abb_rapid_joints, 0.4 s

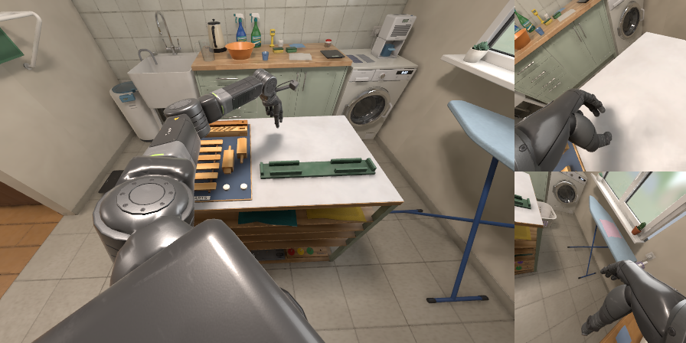R joints 3 81 47 119 89 -103 23, 317 -439 1193, 0 0 -100, 100 0 0, 96, tips 15 -12 123, 21 106 124, 4 106 125, -13 107 122, -28 104 102. L joints 72 60 -65 62 69 -64 42, 586 513 963, 0 -25 -97, -81 -56 15, 39, tips 15 -20 124, 24 -74 126, 7 -74 125, -10 -40 66, -21 -39 59. Torso joints 323. Base. Head 48 48. Camera 54 59 1412, 43 50 -75, 74 -67 -2
T_ROB_R: MoveAbsJ [3.1,80.5,46.5,119.0,88.6,-103.4,22.7], vmax, fine, tool0;
T_ROB_R: g_MoveTo 96.0;
T_ROB_R: Set_thumb [15.0,-12.0,123.1];
T_ROB_R: Set_index [21.1,105.6,124.2];
T_ROB_R: Set_middle [4.0,106.3,125.3];
T_ROB_R: Set_ring [-12.5,106.7,121.6];
T_ROB_R: Set_little [-28.1,104.4,102.2];
T_ROB_L: MoveAbsJ [72.2,59.7,-64.9,62.3,68.7,-63.8,41.5], vmax, fine, tool0;
T_ROB_L: g_MoveTo 38.9;
T_ROB_L: Set_thumb [15.4,-19.8,124.5];
T_ROB_L: Set_index [23.5,-73.7,125.6];
T_ROB_L: Set_middle [6.5,-73.8,125.3];
T_ROB_L: Set_ring [-9.9,-40.3,66.3];
T_ROB_L: Set_little [-21.0,-39.3,59.5];
Set_torso [323.4];
Set_base [0.0,0.0,0.0];
Set_head [47.9,47.9];

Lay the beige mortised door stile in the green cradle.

T_ROB_R: Set_thumb [14.9,-12.0,123.1];
T_ROB_L: MoveAbsJ [66.8,66.3,-63.4,58.7,67.9,-57.1,36.9], vmax, fine, tool0;
T_ROB_L: g_MoveTo 39.3;
T_ROB_L: Set_thumb [15.5,-19.6,124.5];
T_ROB_L: Set_index [23.5,-73.9,125.6];
T_ROB_L: Set_middle [6.6,-73.7,125.3];
T_ROB_L: Set_ring [-9.9,-39.9,66.2];
T_ROB_L: Set_little [-20.7,-39.3,59.5];
Set_head [47.8,48.0];
